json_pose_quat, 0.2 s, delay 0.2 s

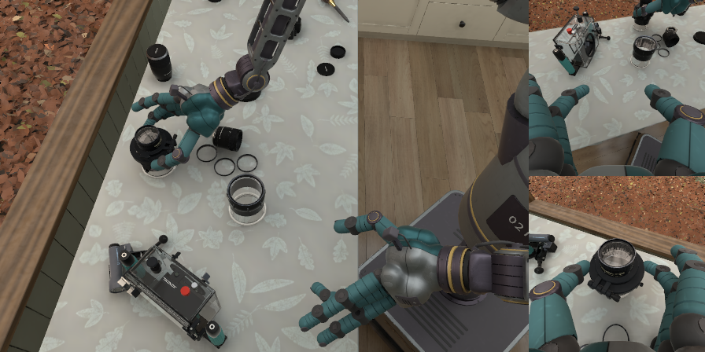R 690 -810 852, 80 -30 -52, -35 -94 0, 115, tips 0 -73 232, 37 124 232, 0 70 234, -37 124 232. L 560 -226 944, 39 -71 -58, -87 -48 0, 125, tips 0 78 232, 37 -164 207, 0 -75 235, -37 -164 207. Camera 877 -60 1803, -32 -42 -85, -79 62 -1
{"right": {"position": [0.690, -0.810, 0.852], "rotation": [0.088, 0.858, -0.155, 0.482], "gripper": 0.115, "thumb": [0.000, -0.073, 0.232], "index": [0.037, 0.124, 0.232], "middle": [0.000, 0.070, 0.234], "ring": [-0.037, 0.124, 0.232]}, "left": {"position": [0.560, -0.226, 0.944], "rotation": [0.231, 0.767, -0.452, 0.393], "gripper": 0.125, "thumb": [0.000, 0.078, 0.232], "index": [0.037, -0.164, 0.207], "middle": [0.000, -0.075, 0.235], "ring": [-0.037, -0.164, 0.207]}}

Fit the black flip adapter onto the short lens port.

{"right": {"position": [0.689, -0.810, 0.841], "rotation": [0.088, 0.858, -0.156, 0.481], "gripper": 0.100, "thumb": [0.000, -0.040, 0.228], "index": [0.037, 0.125, 0.232], "middle": [0.000, 0.020, 0.225], "ring": [-0.037, 0.125, 0.232]}, "left": {"thumb": [0.000, 0.079, 0.232], "middle": [0.000, -0.076, 0.235]}}
